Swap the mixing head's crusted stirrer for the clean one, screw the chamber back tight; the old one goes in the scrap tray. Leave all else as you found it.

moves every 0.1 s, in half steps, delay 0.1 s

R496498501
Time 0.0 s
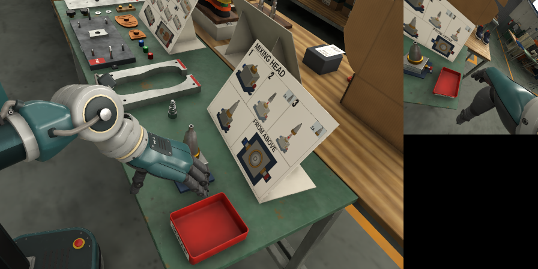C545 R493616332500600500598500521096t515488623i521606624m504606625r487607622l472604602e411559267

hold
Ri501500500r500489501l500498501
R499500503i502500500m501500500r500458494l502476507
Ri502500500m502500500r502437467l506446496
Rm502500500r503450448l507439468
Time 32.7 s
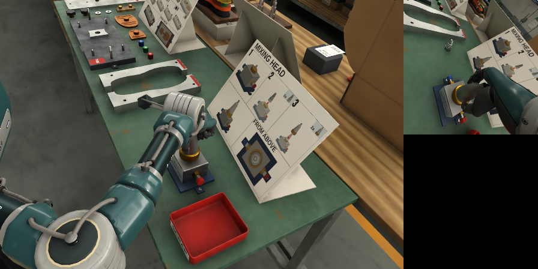C545 R504652394500600500543500590047t515516624i524578626m506578625r490540566l479539559e467604294

R497500503499592498500
R497500503500600500500e516470552
R497498503500612500500
R497498503497622499500
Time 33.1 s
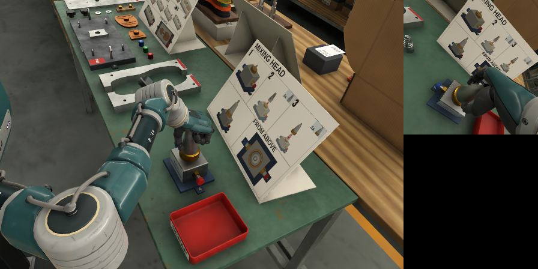C545 R504652394499600500589501546047t515516624i524578626m506578625r490540566l479539559e468596300

R495498504497628499500e524486613
R495500504498628501500e517486622
R494500502498628501500e502462621
R494500502498628501500e490452619
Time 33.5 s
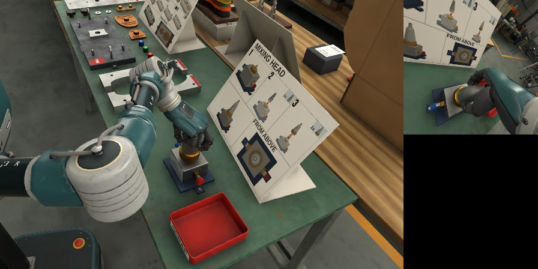C545 R504652394500600501593500463047t515515624i524578626m506578625r490540566l479539559e473592321

R494496502498630501500e482456614
R494498502499622503500t500504500i500495500m500496500e481474600
R494496502499602503500t500509500i500490500m500491500e481482578
R494496502498572501500t500506500i500497500m500497500
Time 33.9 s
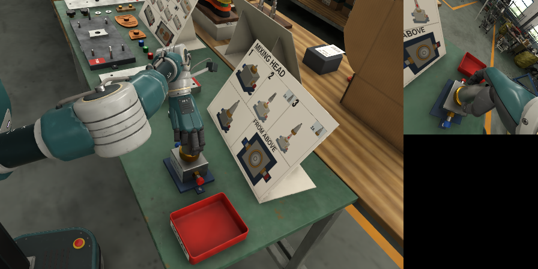C545 R503652394500600500531500405046t515516624i524577626m506577625r490540566l479539559e470584342

R496498501500538500500t501519496i499492498m500492497r500501498l500501498e496502527
R496500501501506502500t503533489i498485495m499484493r500500497
R496500501500470500500t505540484i498480494m499480492r500500497l501500497
R496500501500438500500r500500497l501500498
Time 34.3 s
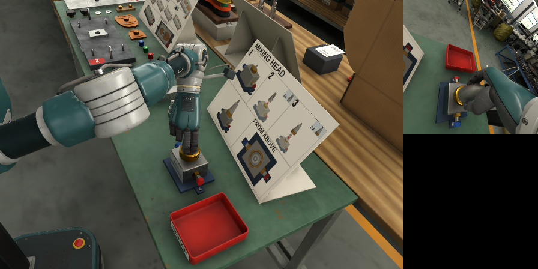C545 R503651394500600500499500400035t515522624i524572625m506573625r490540564l479540558e468582349

R498500501500406500500t504540484i498478494m500479493r500500497l501501498
R500500500500386500500r500500497l500500498
R502500499500374500500m500479492r500500497l500500498
R502500499500372500500t503539484i497480494m499480492l500500498
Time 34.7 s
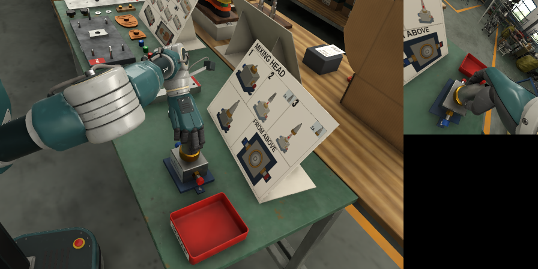C545 R503651394500600500554500416034t516523624i524571625m506572625r490540561l479540555e468578340

R502500499500372500500t502537486i497483495m499482493r500501497l500501498e493494389
R502502499500374500500t502534487i498484495m500484494l500501498
R504502499502374499500t502533489i499485496m500485495l500501498e487518383
R504502499502378499500t501532489r500501499
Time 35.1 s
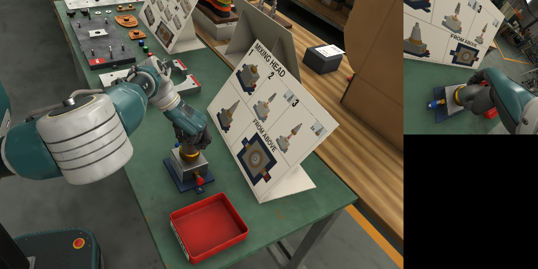C545 R503651394499600499599501490034t516522624i523571625m506571625r490541557l479541552e467576318

R504500499501392497500i498486496m500486495l500501499
R504502499502408499500t500531490r499501499e490534435
R504502499502416499500i498487497m500487496r499501499
R504500499502420499500i498486496r500502499
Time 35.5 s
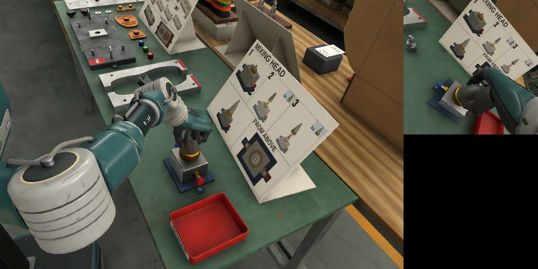C545 R503651394500600499579501562034t517522624i524571625m506571625r490542556l478542551e464582301

R504500499502422499500t499532489m500486495
R504500500501422502500e518586485
R504500500501416502500t499533488i498484495m500485494e527616503
R504500499501408502500t499535487i498483495m499484494e528626523
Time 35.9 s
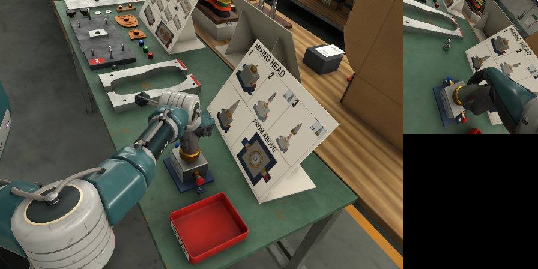C545 R503651394501600499534501594034t518522624i523571625m507571625r490543556l478542551e466593296

R504500499501398502500
R504500499501386502500t498536487i498482495m499483494
R504500499501386502500i498481495
R502500499501402502500
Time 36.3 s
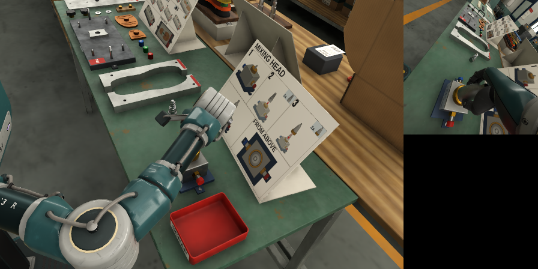C545 R503651394501600499466501594034t518523624i524572625m506572625r490543556l478542551e471611305

R500500500501430502500e517496571
R500496500499464503500t499533488i498482495
R500494500
R497492499
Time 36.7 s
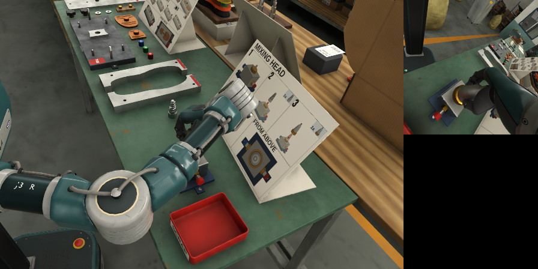C545 R504651394500600501424500565034t515523624i524572625m506573626r490543556l478542551e475612318

R498488501t501531489i498483496
hold
R498492501
hold
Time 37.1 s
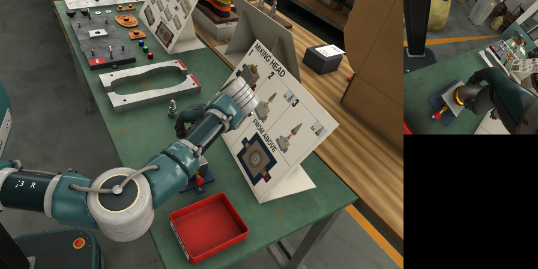C545 R504650394500600500423500564034t513523624i525571625m506573626r490543556l478542551e475611319

Rt503530490i497485496m500482493
Rt504532489i497483496m500481493
R498490501t505538484i497480494m500478491
R498484501500504500500t505540484i497479494m499477491
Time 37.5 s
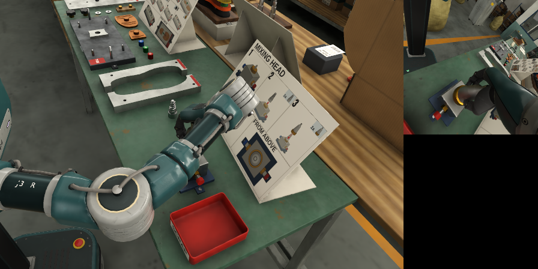C545 R504650394500600500423500564034t513523624i524571625m506573626r490543556l478542551e475611318

R498466501500514500500t505540483
R496450501500524500500t506540483
R496424501498540501500e491462471
R494410502498554501500e487452460
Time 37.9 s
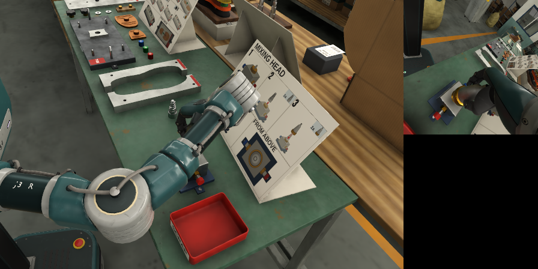C545 R504645394500600500429500571033t513523624i524571625m506573626r490543556l478542551e474609316

R490408506500566500500e483450451
R483418511500570500500t506539484i498480494m500479491e481454450
R470442522500572500500e480458454
R455468534500572500500e480464460
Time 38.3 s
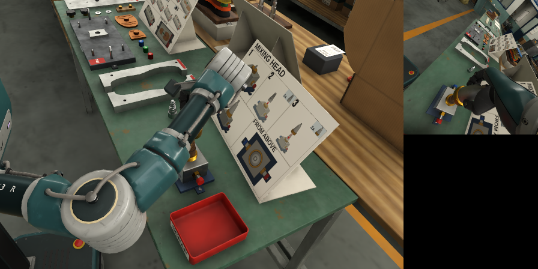C545 R503628394500600500465500594033t514523624i524571625m506573625r490543556l478542551e471599307

R442500544500572500500t505538485i497481494m499480492e481464469
R433528549500572500500
R434554551500572500500
R437568548500572500500
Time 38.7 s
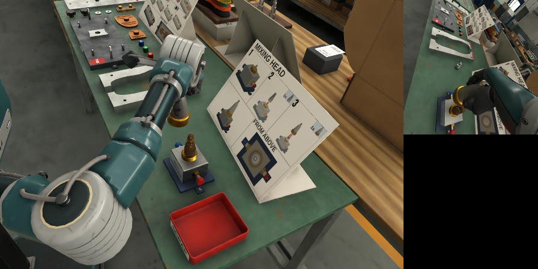C545 R493626402500600499514501599034t515523624i524571625m507572625r490543556l478542551e468591301

R442578544500570500500
R442582544500570500500e519500559
R444584543500570500500e526518578
R446582544502568499500e526522595
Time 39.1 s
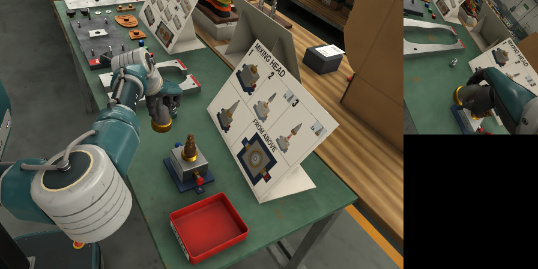C545 R480642411500600499558501581034t515523624i524571625m506572625r490543556l478542551e468586308

R452580538501560497500e520522602
R460580530499548498500e516530592
R475572518500532500500e511534567
R488562509500516500500e508536538
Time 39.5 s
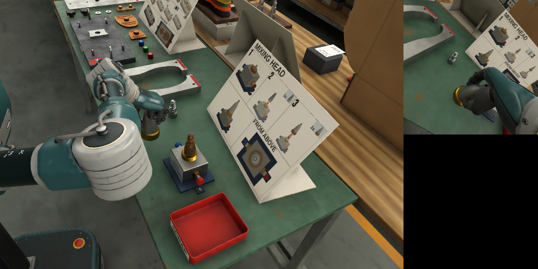C545 R471659419500600500586500551034t515523624i524571625m506572625r490543556l478542551e473591327

R494544502500506500500e505528518
R496530501e503518507
R498516501
R498510501
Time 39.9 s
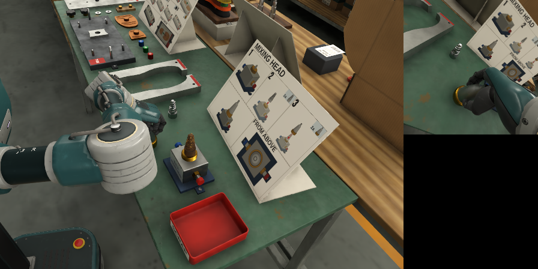C545 R469669420500600500589500545034t516523624i524571625m506572625r490543556l478542551e474597333

hold
hold
Rt503529491i498486497m499485495
Rt501509498i499496499m500496499
Rt500499500i500501500m500501500
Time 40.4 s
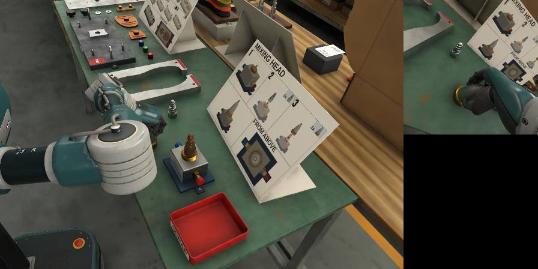C545 R469670420500600500589500545034t515522624i524571626m506572625r490543556l478542551e474598333

Rt500499500i500501500
Rt500499500i500502500m500502500
Rt500499500i500502500m500502500
Rt500495500i500504500m500504500r500499502l500499501
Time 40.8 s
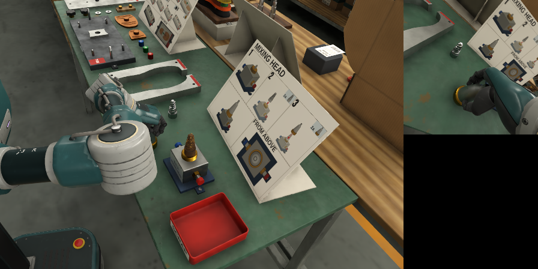C545 R469670420500600500589500545039t515520624i524574626m506575625r490543556l478542551e474598333

Rt500496500r500498504l500498504
Rt500498500i500502500m500502500r500496505l501497504
R498492501500506500500t500496500i500504500m500504500r500498506l501499505
R498482501499512498500t500497500m500503500
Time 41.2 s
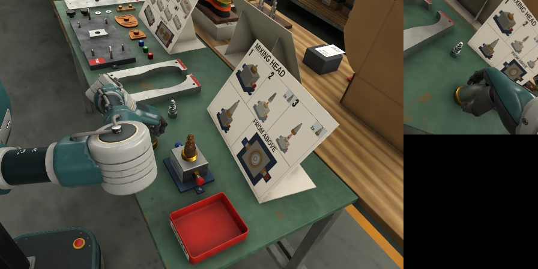C545 R469670419500600500589500545046t515516624i524577626m506578625r490540560l478539555e474598333

R497462503499526498500m500501500r500501503l500500503
R496442501500542500500r500500502
R496422501500556500500r500500502l500500502e487456539
R499410498500566500500r500500502e482450548
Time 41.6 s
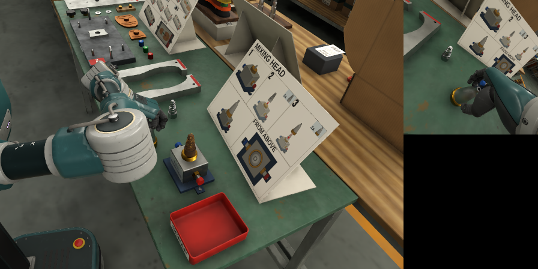C545 R469662419500600500597500524052t515513624i524580626m506580625r490540564l478539558e473594336

R510410492499572498500e482452541
R524422480498574501500e479448528
R545438466498576501500e471430513
R565450451500576500500e473434497
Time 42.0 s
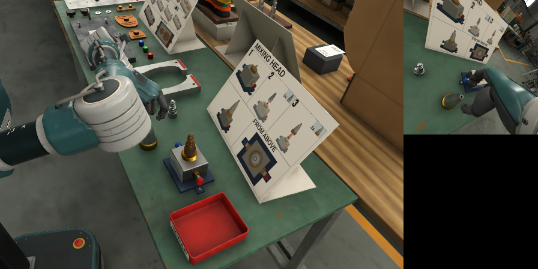C545 R475644416500600500595500468052t515513624i524580626m506580625r490540566l478540559e468580344

R576460441499574498500e479448489
R582468436500574500500e485466489
R583478438500572500500t500503500i500499500m500499500e486472497
R580488441500568500500t500509499i499495499m500496499r500500499l501500499e492484501
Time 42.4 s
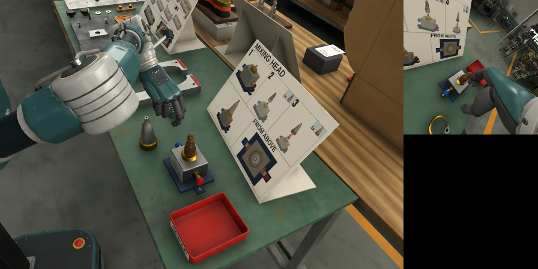C545 R489638405500600500571500429052t515513624i524580626m506580625r490540566l478540559e465573342

R567506451499558498500t500503500i500498500m500498500r499500500l500499500e502506506
R549528462499544498500t500499500e513526506
R529550476498528501500r500500501e517536506
R513562490e517536506
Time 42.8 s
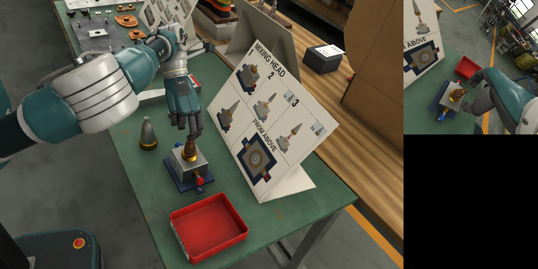C545 R502641395500600500540500408046t515517624i524578625m506578625r490540566l478539559e465573342

R502562499499504498500t500501500i500499500e514534508
R498556501t500506500i499496500m500497500r500500499e511530506
R498544501t500502500i500498500m500498500r500500499e508524505
R498528501t500504500i500495500m500495500r499500500
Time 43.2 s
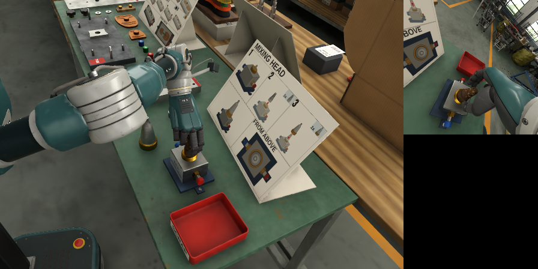C545 R503653394500600500536500407042t515519624i523576626m506576625r490540566l478539559e468580343

R497514503t500504500i500495500m500495500r500500501
R496504501i500495500m500495500
Rt500503500i500494500m500495500
Rt500503500i500495500m500495500
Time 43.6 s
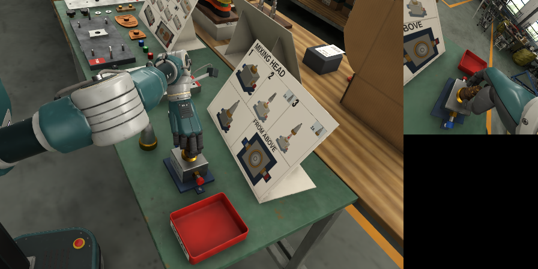C545 R503656394500600500537500407033t515523624i524570626m506571625r490540566l478539559e469582343

Rt500503500i500494500m500495500
Rt500504500i500494500m500495500
Rt500503499i500498499m500498499
Rt501511498i499495498m500495498r500500498l501501499
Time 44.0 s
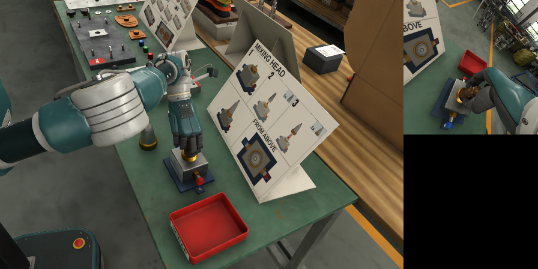C545 R503656394501600500537500407027t515524625i524566626m506566626r490540566l478539559e469582343

Rt501519495i498491497m500492496r500500497l501501497
Rt502521494i498490497m500491496r500500497
Rt502522494i499488497m500490496r500500497l501500497
Rr500500497
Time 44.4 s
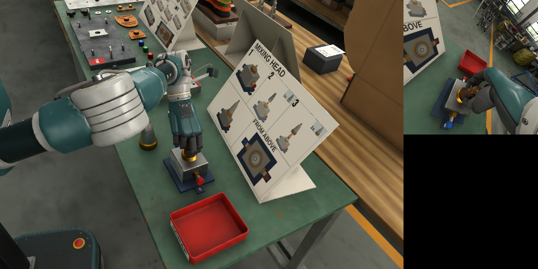C545 R503656394500600500537500407024t516526624i523565625m506566625r490540563l479540557e469582343

R498494501r500500497l500500498
R499486503r500500497l500500498
R499472503
R498460501r500501497l500501498
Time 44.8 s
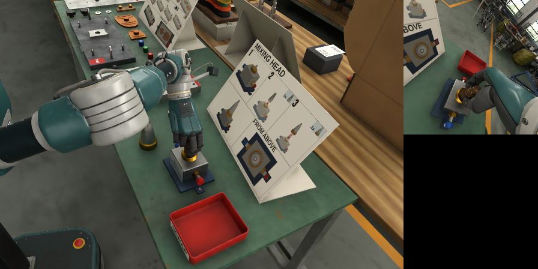C545 R503654394500600500537500407024t515526624i525565626m507566625r490540560l479540554e469581343

R498450494500502500500
R499448487500506500500
R506460470500510500500r499501498l500501499
R513476450500514500500e498486467
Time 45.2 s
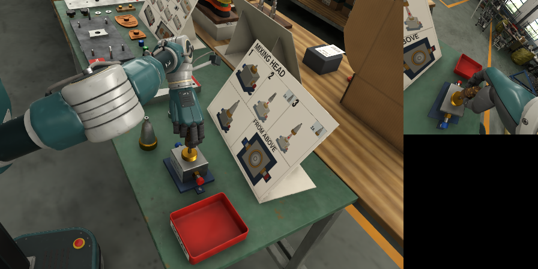C545 R504645392501600500534500406024t515526624i525565626m507566625r490541558l479541552e467577341

R520498430500516500500
R523516416500518500500r500502499l500501499e499492449
R524532407500518500500e499496447
R525538404500520500500e501504446
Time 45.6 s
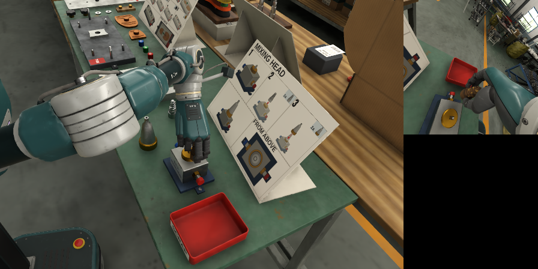C545 R508646377500600500523500403024t515526624i525565626m507566625r490543556l478542551e467575332

R525542404500520500500
R526544406498518501500
R523540414498516501500
R521532426499516498500
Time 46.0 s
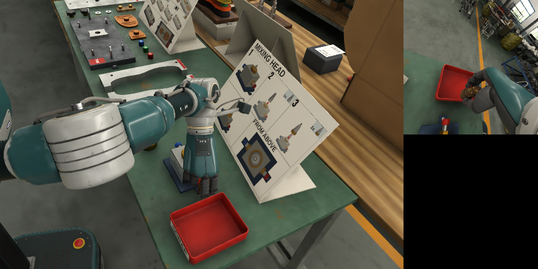C545 R514654358500600500511500401024t515526624i525565626m507566625r490543556l478542551e467577320

R513524446499512498500
R508514465499508498500
R502506484
hold
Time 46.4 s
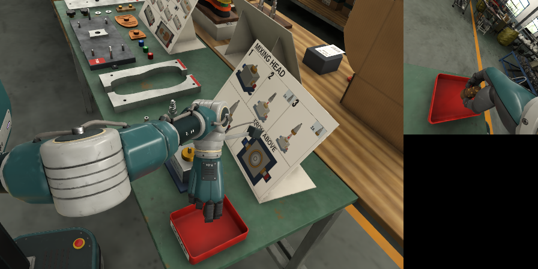C545 R517659348501600500503500400024t515526624i525565626m507566625r490543556l478542551e468581313

hold
hold
Rt503521493i497489496m499490497
hold
R497498503
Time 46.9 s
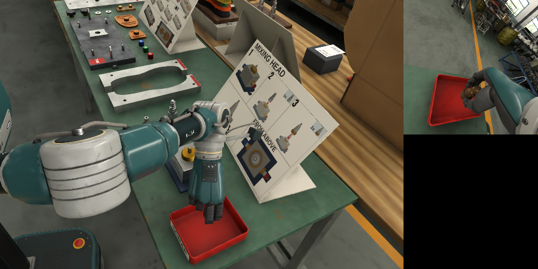C545 R517659347501600500503500400024t516526624i524565625m506566625r490543556l478542551e468581312

hold
hold
hold
R498508501
R498518501501500502500
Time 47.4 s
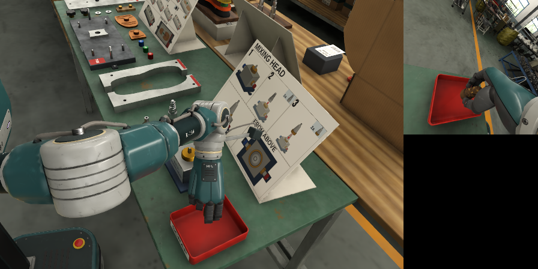C545 R517659347501600500503500400024t517526624i523565625m506565625r490543556l478542551e468581312

R498538501
R499550503
R499558503
R499554503
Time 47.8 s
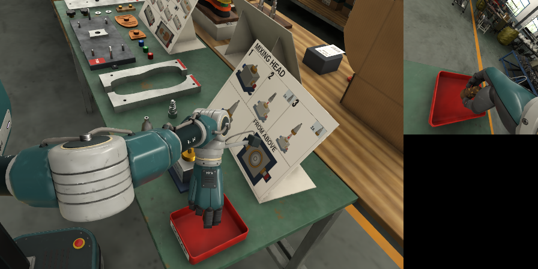C545 R517666347499600500503500400024t517526624i523565625m506565625r490543556l478542551e469585313

R498542501t501521494
R498528501
R498514501
R496506501
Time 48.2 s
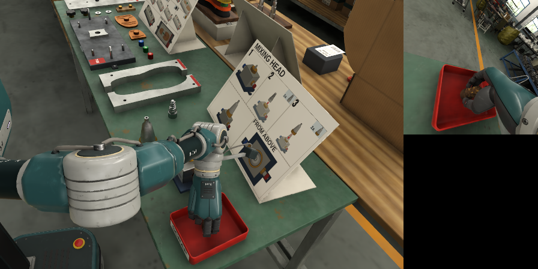C545 R517675347500600500503500400024t516526624i523565625m506565625r490543556l478542551e471590314

R498504501
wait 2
R496502501t500516496i499492498m500493498
Rt500506499i500497499m500498499
Rt500499500i500501500m500501500
Rt500499500i500501500m500501500
Rt500498500i500502500m500502500
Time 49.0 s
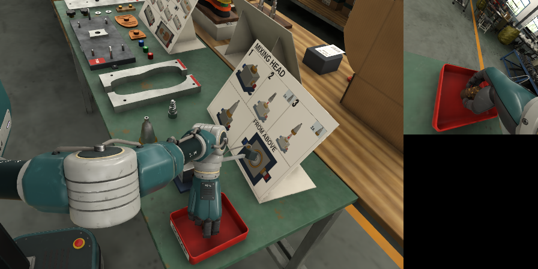C545 R517676347500600500503500400026t516525624i524566625m506566625r490543556l478542551e471591314

Rt500498500i500502500m500502500
Rt500495500i500506500m500507500r500499501l500499501
R498496501i500506500r500499502l501497503
Rt499498500r500498506l501497504
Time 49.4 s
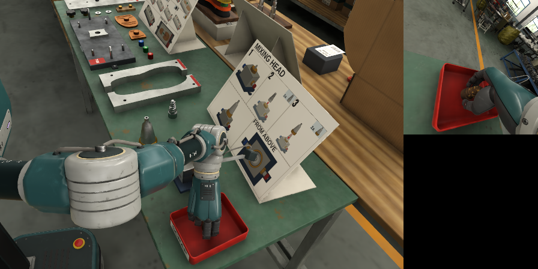C545 R517676347500600500503500400033t516522624i524569625m506570625r490543556l478542551e471591314

R498494501t499499500i500503500m500503500r500499504l501499505
R496484501499494498500t499496500i500505500m500505500r500499507l500500504
R496466501499488498500r500499505l500500502
R496440501499480498500r500499503l500500502e487462488
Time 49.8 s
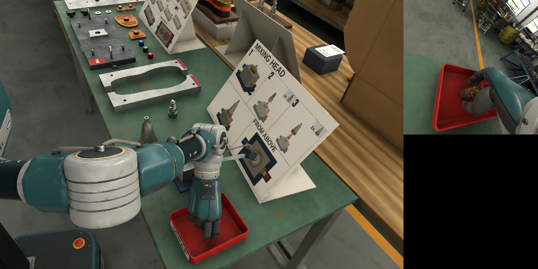C545 R517675347500600500504500400042t515518624i524575625m506576625r490541562l478540556e471590314

R499420503500474500500r500500502e480452482
R497404503500468500500r500500501l500500502e474446478
R494404511498464501500e472450479
R488418530498464501500l501500501e479458491
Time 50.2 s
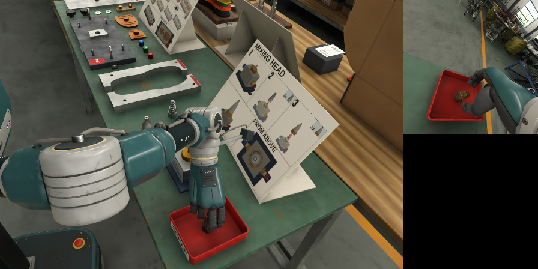C545 R517661348500600500521500402048t515515624i524578625m506579625r490540566l478539558e467581310

R482442554500464500500e489468511
R476468582500464500500e498478533
R471486601500464500500e505488552
R467494614500464500500e509494563
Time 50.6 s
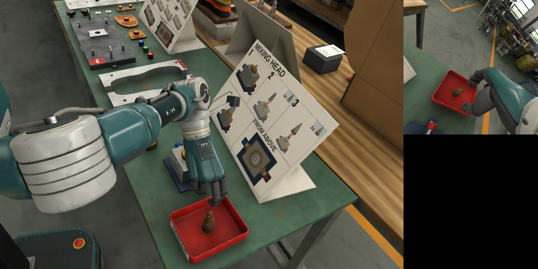C545 R514648357500600500545500411048t515515624i524578625m506579625r490540566l479539559e464574311

R466498616500462500500e509496567
R465500614500462500500e508498570
R465500614500464500500e506500571
R465500614500464500500e503502574
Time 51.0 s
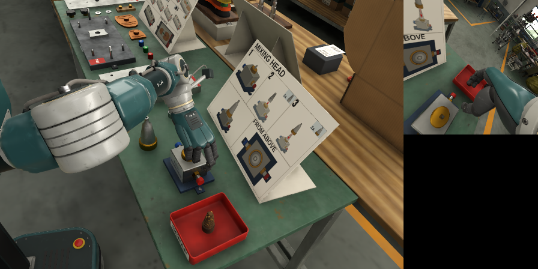C545 R508647380500600499567500426048t515515624i524578625m506579625r490540566l479539559e465572325

R466500616500464500500e500506573
R467500616502464499500e498508574
R467500616502464499500e494508573
R465500614502464499500
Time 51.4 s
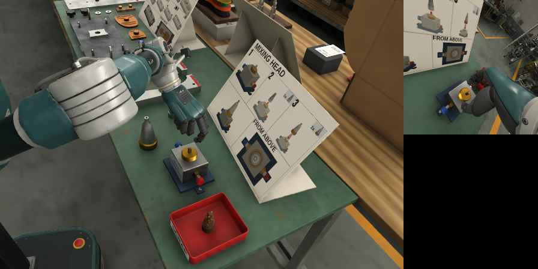C545 R501648403500600499583500445048t515515624i524578625m506579625r490540566l479539559e465573340

R465500614500462500500
R466500616500462500500e503544568
R467504614500464500500e510568560
R467512609502464499500e512584560
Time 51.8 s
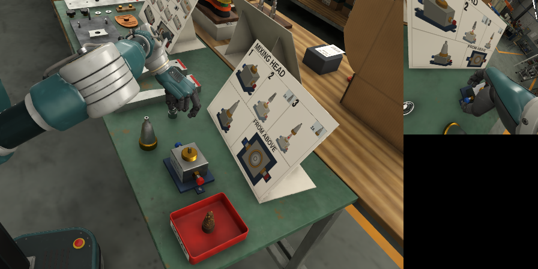C545 R494648427500600499595500468048t515515624i524578625m506579625r490540566l479539559e464577355

R471522601502464499500e507588557
R473536590502466499500e502588551
R478544571500472500500e499582541
R486540546502480499500e500566528
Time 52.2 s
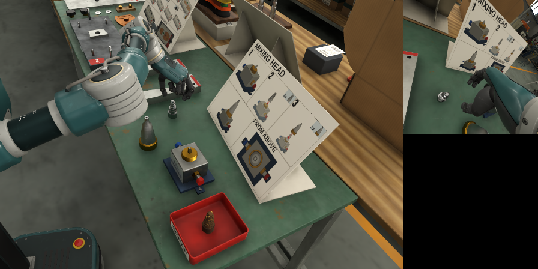C545 R489652448500600499600500492048t515515624i524578625m506579625r490540566l479539559e465594366

R493528526502488499500e502550510
R497514510502494499500e501526504
Re501512502
hold
